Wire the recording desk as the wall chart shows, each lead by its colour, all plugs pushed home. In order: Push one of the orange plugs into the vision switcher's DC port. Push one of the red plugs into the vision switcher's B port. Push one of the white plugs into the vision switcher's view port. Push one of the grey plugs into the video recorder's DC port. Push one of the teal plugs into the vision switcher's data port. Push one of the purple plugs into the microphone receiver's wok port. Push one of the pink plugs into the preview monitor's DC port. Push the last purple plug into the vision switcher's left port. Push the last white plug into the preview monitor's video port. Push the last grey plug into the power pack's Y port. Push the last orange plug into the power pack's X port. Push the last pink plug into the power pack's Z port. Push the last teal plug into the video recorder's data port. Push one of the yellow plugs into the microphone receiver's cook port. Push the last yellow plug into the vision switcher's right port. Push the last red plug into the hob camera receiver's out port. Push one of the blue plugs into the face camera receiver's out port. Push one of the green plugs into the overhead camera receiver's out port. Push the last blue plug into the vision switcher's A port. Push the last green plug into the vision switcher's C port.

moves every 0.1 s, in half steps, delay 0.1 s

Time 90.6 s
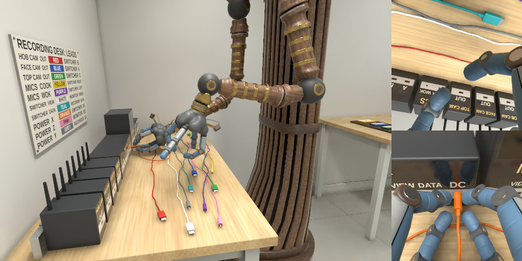C514 R419597554409539489519565574028t500477679i524500679m500524679r476500679e564528615 L482578458458591494585537462033t500526663i646500658m500474663r356500659e613523482

hold
hold
hold
R514488504501502496500
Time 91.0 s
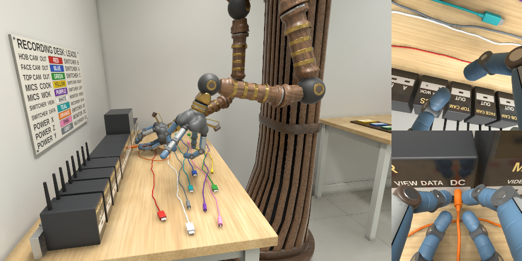C514 R421595554409539489519565574028t500477679i524500679m500524679r477500679e565528616 L482578458458591494585537462033t500526663i646500658m500474663r356500659e613523483

R531474509501502492500
R547462509502500488500
R557456511502500484500
R563450509503500482500
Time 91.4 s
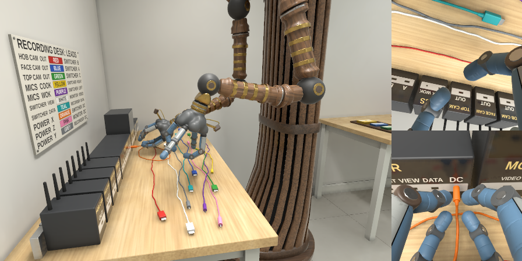C514 R427591555411545490523563574028t500477679i524500679m500524679r477500679e570528621 L482578458458591494585537462033t500526663i646500658m500474663r356500659e613523482

R564448508503498480500e527492547
R552454506502500486500e512492544
R534462505501500492500e501494536
R516476504e497498522
